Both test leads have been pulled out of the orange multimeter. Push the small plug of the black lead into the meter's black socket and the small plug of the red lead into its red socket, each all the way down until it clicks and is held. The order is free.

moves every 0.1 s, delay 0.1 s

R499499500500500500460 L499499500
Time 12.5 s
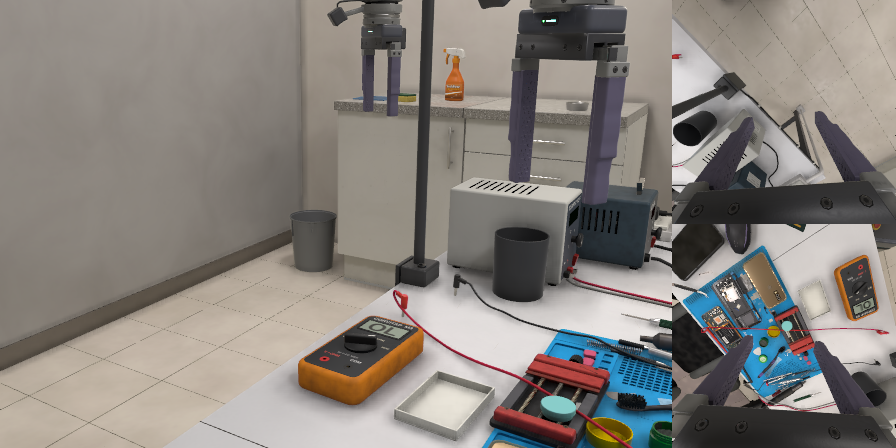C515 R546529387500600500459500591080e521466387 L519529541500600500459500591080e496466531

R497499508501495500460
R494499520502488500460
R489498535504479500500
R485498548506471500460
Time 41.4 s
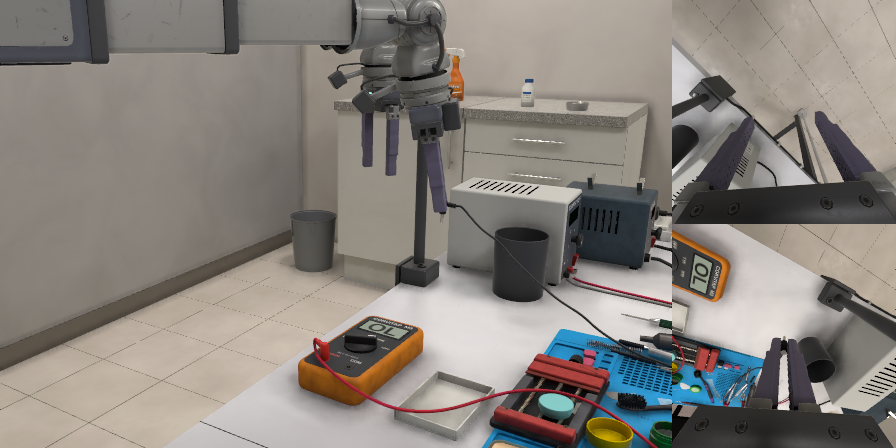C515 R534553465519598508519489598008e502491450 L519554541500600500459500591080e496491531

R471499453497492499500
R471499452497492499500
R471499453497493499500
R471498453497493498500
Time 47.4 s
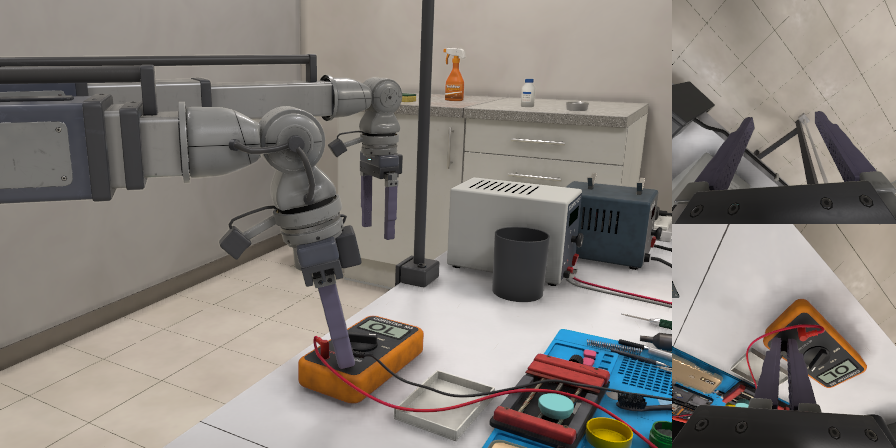C515 R502582411523597501493501600008e463521405 L519583541500600500459500591080e496521531

hold
R499499500
R499500500 L500500500
R499501500 L500501500
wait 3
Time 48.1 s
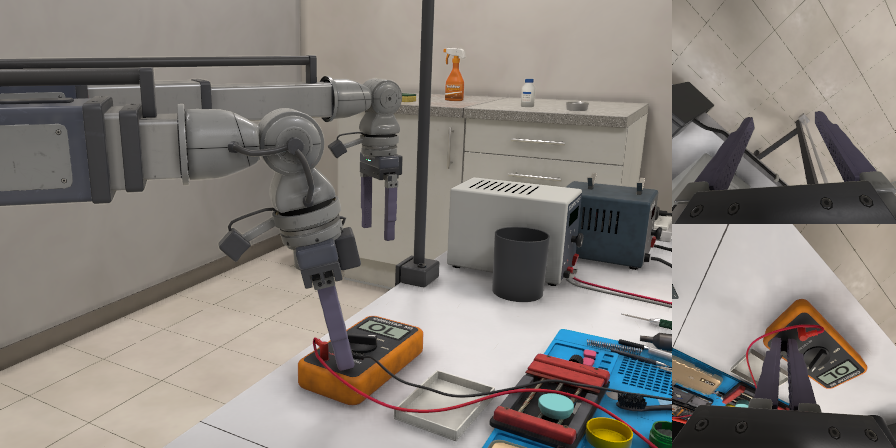C515 R502582411523597501493500600008e463521405 L519584541500600500459500591080e496521531

R500499500501500500510
hold
hold
hold
hold
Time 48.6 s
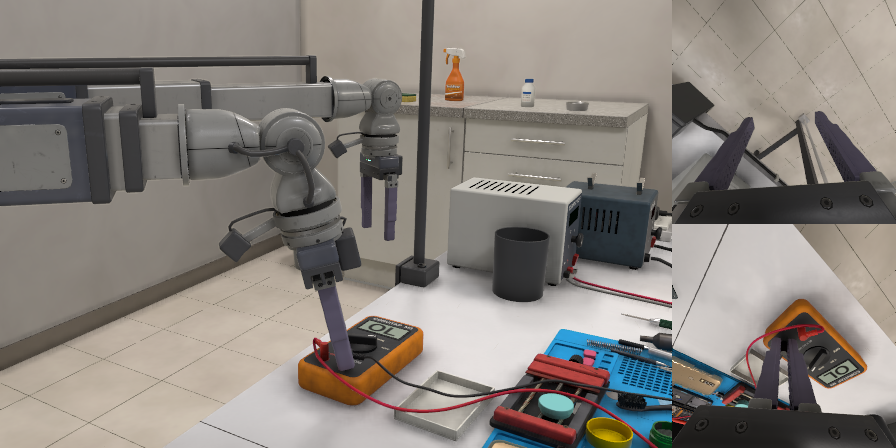C515 R502582411523597502493500600013e463521405 L519584541500600500459500591080e496521531

hold
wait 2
R499497500 L499497500
R499490500e499492500 L499491500e499492500
R500481500e499483500 L499481500e500483500
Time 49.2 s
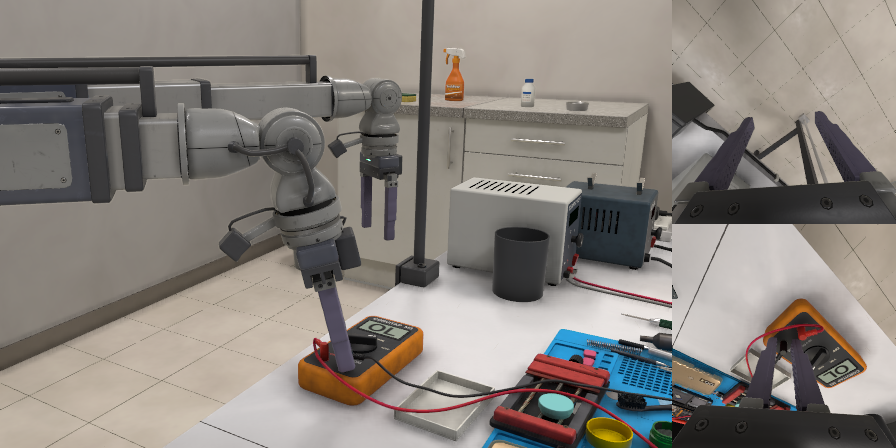C515 R502582411523597502493500600018e463521405 L519583541500600500459500591080e496521531

R500473500e498477500 L500473500e500477500
R500469499e497475500 L500469500e500475500
R499468499e496475500 L500468500e500475500
R499470500e497476500 L499469500e500476500
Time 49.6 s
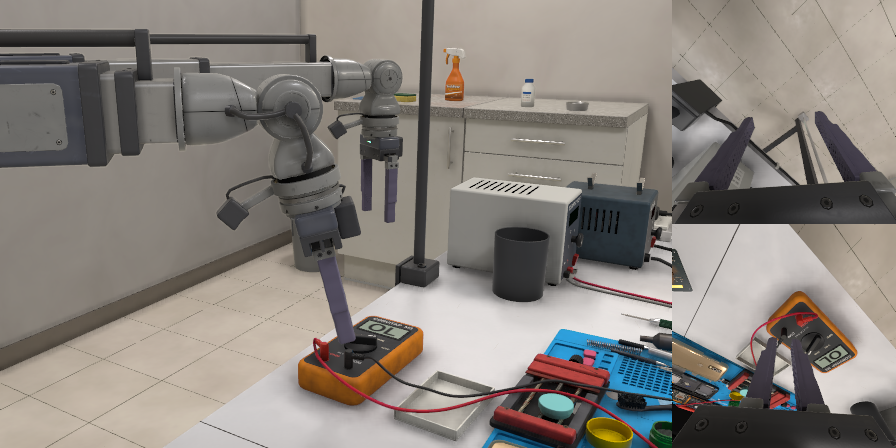C515 R502572411523597502493500600018e463513405 L519574541500600500459500591080e496513531

R500475500e501476501 L499474500e500476500
R500483500e503483501 L500482500e500483500
hold
hold
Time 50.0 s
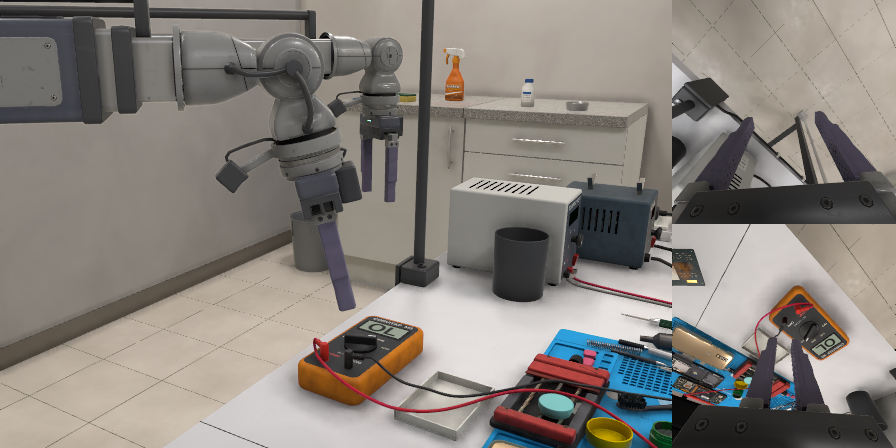C515 R502564411523597502493500600018e463503405 L519566541500600500459500591080e496503531

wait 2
R500499500500500500540
R500499500500500500540
R499499500500500500540
R499499500500500500540
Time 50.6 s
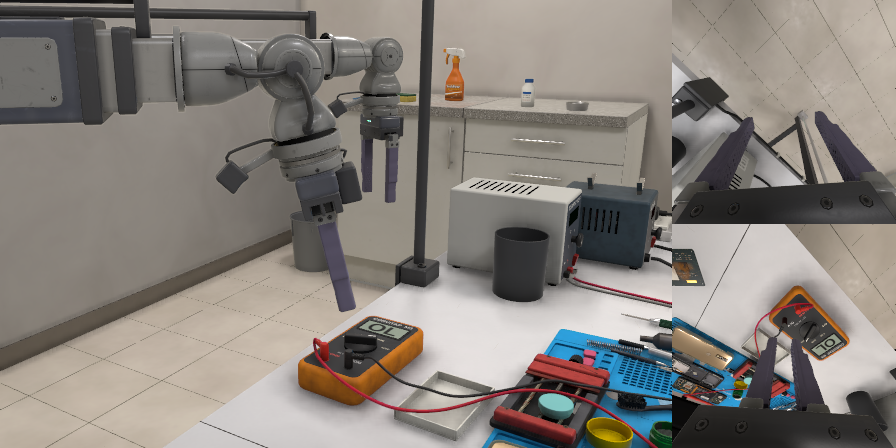C515 R502565411523597502493500600018e463504405 L519566541500600500459500591080e496504531

R499499500500500499540
R500499500500500499540
R500499500500500500537
hold
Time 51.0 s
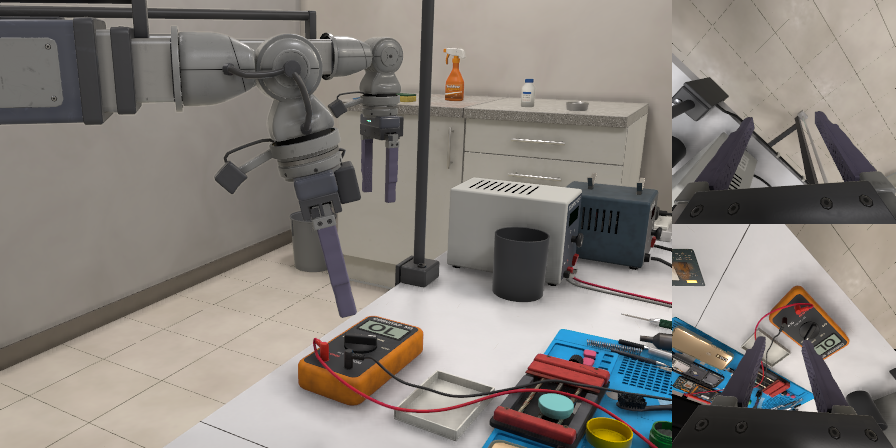C515 R502565411523597502493500600052e463504405 L519566541500600500459500591080e496504531

hold
hold
hold
hold
